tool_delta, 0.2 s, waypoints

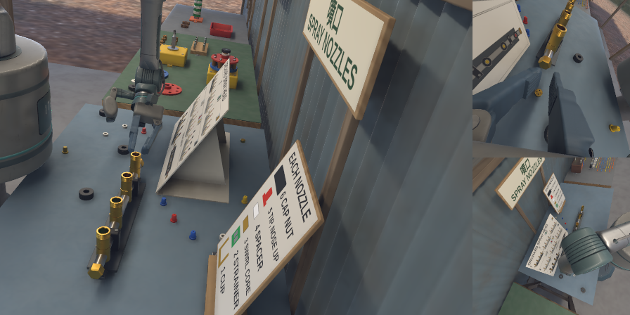R -191 585 1020, 2 52 -85, -99 -13 -10, 19. Base. Camera 1460, 8 48 87, 99 -16 0

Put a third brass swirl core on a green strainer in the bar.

R489497509
